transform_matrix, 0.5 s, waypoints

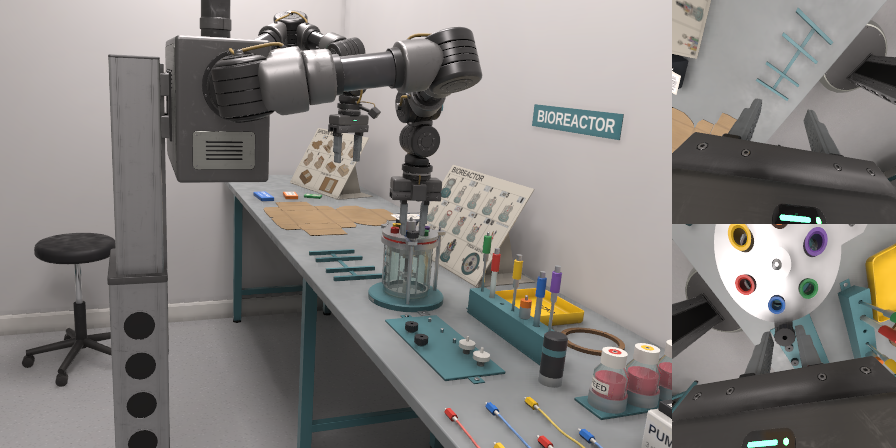R 490 -86 198, 0 0 -100, 97 -22 0, 32. L 455 307 308, 0 0 -100, -92 -39 0, 60. Base. Camera -116 -1385 552, 30 92 -24, 95 -30 5
right matrix: 0.223 0.975 -0.002 0.490 0.975 -0.223 -0.003 -0.086 -0.003 -0.001 -1.000 0.198; gripper: 0.032
left matrix: 0.390 -0.921 -0.001 0.455 -0.921 -0.390 -0.001 0.307 0.001 0.002 -1.000 0.308; gripper: 0.060
base: 0.000 0.000 0.000

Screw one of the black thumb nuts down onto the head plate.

right matrix: -0.842 0.540 -0.004 0.491 0.540 0.842 0.002 -0.086 0.004 -0.001 -1.000 0.197
left matrix: 0.390 -0.921 -0.001 0.454 -0.921 -0.390 -0.001 0.306 0.001 0.001 -1.000 0.308
